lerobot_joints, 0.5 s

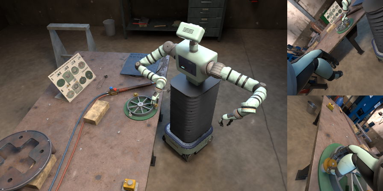R joints 56 43 -75 128 54 -108 125, 388 -71 60, -1 1 -100, 100 9 -1, 19, tips 14 23 104, 20 54 105, 5 55 105. L joints -33 74 51 102 145 -99 -26, 299 519 242, 0 0 -100, -64 77 0, 19, tips 13 -24 104, 18 -56 106, 3 -55 105. Torso joints 229. Base. Camera 1232 957 1361, -43 -61 -67, -78 63 -7
{"right_j1.pos": 56.4, "right_j2.pos": 42.9, "right_j3.pos": -75.4, "right_j4.pos": 127.9, "right_j5.pos": 53.6, "right_j6.pos": -108.3, "right_j7.pos": 124.6, "right_grip.pos": 24, "right_thumb_x.pos": 13.6, "right_thumb_y.pos": 22.8, "right_thumb_z.pos": 104.2, "right_index_x.pos": 20.2, "right_index_y.pos": 54.4, "right_index_z.pos": 104.8, "right_middle_x.pos": 4.6, "right_middle_y.pos": 55.2, "right_middle_z.pos": 104.7, "left_j1.pos": -32.8, "left_j2.pos": 74.4, "left_j3.pos": 51.1, "left_j4.pos": 102.1, "left_j5.pos": 145.3, "left_j6.pos": -99.1, "left_j7.pos": -26.2, "left_grip.pos": 23, "left_thumb_x.pos": 12.8, "left_thumb_y.pos": -24.2, "left_thumb_z.pos": 104.1, "left_index_x.pos": 17.9, "left_index_y.pos": -55.7, "left_index_z.pos": 105.7, "left_middle_x.pos": 3.2, "left_middle_y.pos": -55.1, "left_middle_z.pos": 104.8, "t1.pos": 229.1, "forward.pos": 0.0, "left.pos": 0.0, "turn_left.pos": 0.0}

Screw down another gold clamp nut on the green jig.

{"right_j1.pos": 54.3, "right_j2.pos": 38.3, "right_j3.pos": -73.6, "right_j4.pos": 126.1, "right_j5.pos": 59.0, "right_j6.pos": -122.4, "right_j7.pos": 137.9, "right_grip.pos": 33, "right_thumb_x.pos": 11.5, "right_thumb_y.pos": 18.7, "right_thumb_z.pos": 104.0, "right_index_x.pos": 21.0, "right_index_y.pos": 58.0, "right_index_z.pos": 104.9, "right_middle_x.pos": 5.5, "right_middle_y.pos": 60.1, "right_middle_z.pos": 104.9, "left_j1.pos": -32.9, "left_j2.pos": 74.3, "left_j3.pos": 51.0, "left_j4.pos": 102.3, "left_j5.pos": 145.1, "left_j6.pos": -99.0, "left_j7.pos": -26.2, "left_grip.pos": 24, "left_thumb_x.pos": 12.9, "left_thumb_y.pos": -23.6, "left_thumb_z.pos": 104.2, "left_index_x.pos": 17.9, "left_index_y.pos": -55.8, "left_index_z.pos": 105.7, "left_middle_x.pos": 3.7, "left_middle_y.pos": -55.3, "left_middle_z.pos": 104.8, "t1.pos": 230.3, "forward.pos": 0.1, "left.pos": 0.0, "turn_left.pos": 0.0}
